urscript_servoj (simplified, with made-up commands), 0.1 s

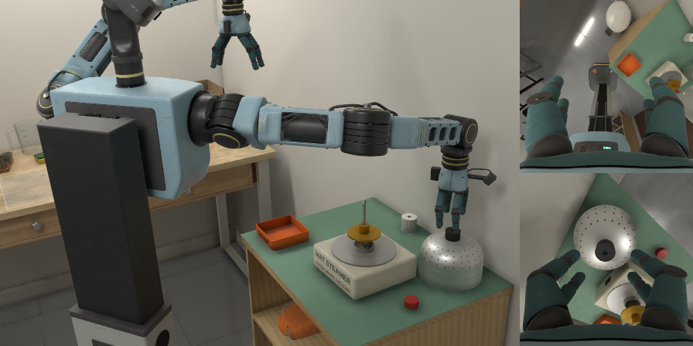R joints 41 90 -56 67 -84 75 -20, 361 -660 163, 0 0 -100, -100 7 0, 67, tips 19 -43 130, 19 41 131, -19 40 131, -19 -41 131. L joints 137 -8 -120 49 -33 98 -41, 474 -47 495, 0 0 -100, 0 -100 0, 112, tips 19 66 131, 19 -66 131, -19 -66 131, -19 66 131. Torso joints 828. Base. Camera -893 -774 813, 82 41 -39, 42 -91 -6
right: servoj([0.7070, 1.5675, -0.9739, 1.1631, -1.4689, 1.3161, -0.3517])
right: rq_move(102)
right: set_thumb([0.019, -0.043, 0.130])
right: set_index([0.019, 0.041, 0.131])
right: set_middle([-0.019, 0.040, 0.131])
right: set_ring([-0.019, -0.041, 0.131])
left: servoj([2.3888, -0.1482, -2.0954, 0.8618, -0.5734, 1.7104, -0.7171])
left: rq_move(0)
left: set_thumb([0.019, 0.066, 0.131])
left: set_index([0.019, -0.066, 0.131])
left: set_middle([-0.019, -0.066, 0.131])
left: set_ring([-0.019, 0.066, 0.131])
set_torso([0.828])
set_base([0.000, 0.000, 0.0000])

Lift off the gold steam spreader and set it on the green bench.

right: servoj([0.7579, 1.7507, -0.9848, 1.4558, -1.4159, 1.3657, -0.1945])
right: rq_move(92)
right: set_thumb([0.019, -0.044, 0.131])
right: set_index([0.019, 0.044, 0.131])
right: set_middle([-0.019, 0.044, 0.131])
right: set_ring([-0.019, -0.044, 0.131])
